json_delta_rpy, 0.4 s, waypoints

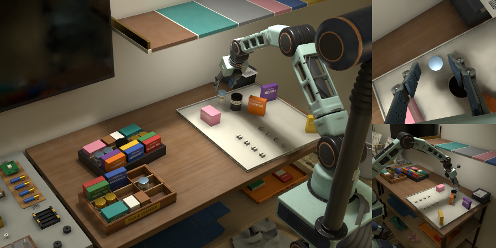R 748 -171 107, 48 -14 -86, -27 -96 1, 59. Base. Camera -628 1072 1163, 66 -50 -56, -59 -81 3

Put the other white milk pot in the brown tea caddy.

{"arm": {"position": {"x": 7.6, "y": -3.8, "z": -36.2}, "rotation": {"roll": 0.3, "pitch": -0.4, "yaw": 0.0}}}
